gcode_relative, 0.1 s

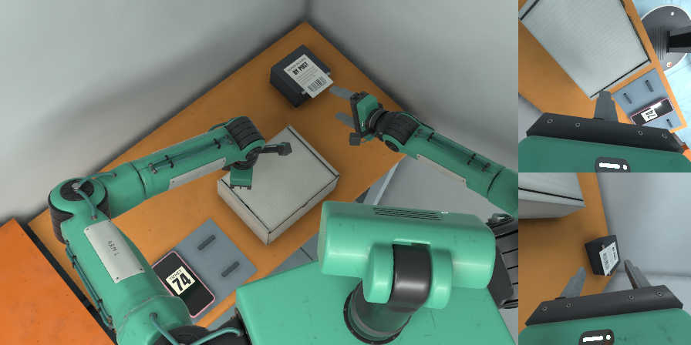R 667 -298 125, 81 38 -45, 44 13 89, 74. L 530 6 164, 0 0 -100, -92 40 0, 0. Base. Camera -76 240 1629, 38 -17 -91, -34 -94 4

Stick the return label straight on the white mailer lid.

T1 G91 G1 X5.9 Y-6.0 Z-8.2 A0.1 B-2.6 C-0.4 S73.9
